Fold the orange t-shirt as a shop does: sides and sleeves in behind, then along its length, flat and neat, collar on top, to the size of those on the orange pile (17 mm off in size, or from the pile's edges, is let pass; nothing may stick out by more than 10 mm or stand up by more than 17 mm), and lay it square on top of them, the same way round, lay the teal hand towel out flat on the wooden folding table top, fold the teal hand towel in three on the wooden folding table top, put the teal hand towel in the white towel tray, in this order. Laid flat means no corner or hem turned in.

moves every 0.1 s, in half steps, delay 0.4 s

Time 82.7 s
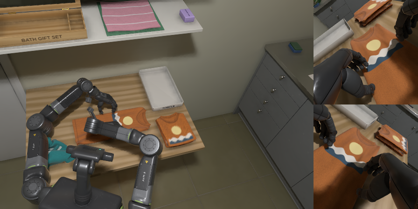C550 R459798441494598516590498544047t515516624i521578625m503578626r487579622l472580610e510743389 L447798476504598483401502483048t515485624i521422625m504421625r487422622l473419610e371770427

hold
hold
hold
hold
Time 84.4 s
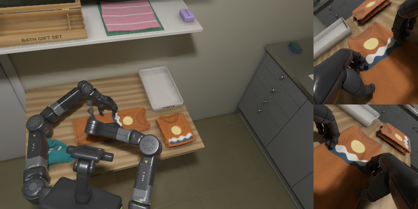C550 R459801442494598516590498544047t515516624i521578625m503578626r487579622l472580610e510744390 L448802475505598483401502483048t515485624i521422625m504421625r487422622l473419610e370772427

R502506498e500520508 L502504498
R502506498e504526509 L502504498
R502506498e504528509 L500506498
R502504500e503518505 L500504498
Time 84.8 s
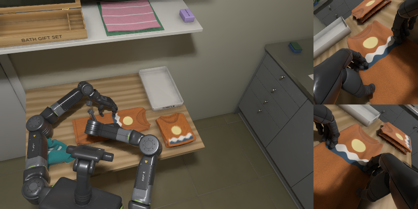C550 R459803442494598516590498544047t515516624i521578625m503578626r487579622l472580610e510745390 L448803475504598483401502483048t515485624i521422625m504421625r487422622l473419610e370773427

R500504498 L502504498
L502504498
R500502498m501501500
hold
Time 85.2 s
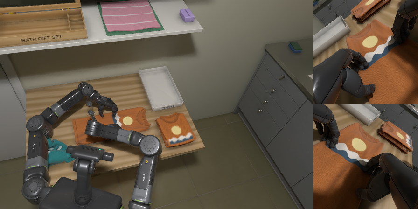C550 R459805442494598516590498544047t515516624i521578625m503578625r487579622l472580610e510749392 L448805475504598483401502483048t515485624i521422625m504421625r487422622l473419610e370773427

Rt500499500 L502500498500500500500
hold
hold
R502502500 L499504496
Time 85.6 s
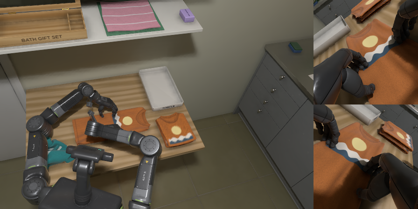C550 R459805442494598516590498544047t515516624i521578625m504578625r487579622l472580610e510750392 L448805475505598483401502483048t515485624i521422625m504422625r487422622l473419610e370774427

Lt500500501
R502504498
L502506498
Rm499502501
R500504500t500503500i500499500m499500501r500496500l500496500 Lt500497499i500501500r500504500l500504500
Rt501510499i500495500m500498500r500494500l500494500 Lt501491499i500504500m500502500r500505500l500506500
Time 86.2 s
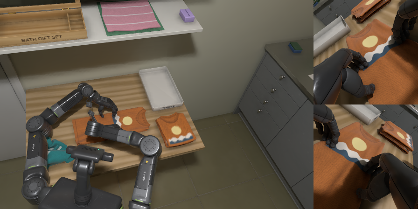C550 R459805442494598516590498544047t515516624i521578625m504578625r487579622l472580610e510750392 L448805475505599484402502483048t515485624i521422625m504422625r487422622l473419610e369774427

Rt501516497i500492499m500496499 Lt501485497i500507499m500503499
R502506498t501515498i500492499m500495500r500496500l500497500 Lt501486498i500507499m500504500r500503500
Rt500511498i500493499m500495500r500496500l500497500 Lt500486497i500508499m500506500r500503500l500503500
Rt500503500i500497500r500496500l500496500 L499504496t500494499i500504500r500504500l500503500
Rt500499501i500498500m500496501r500496500l500495500 Lt500497500i500503500m500505500r500505500l500504500
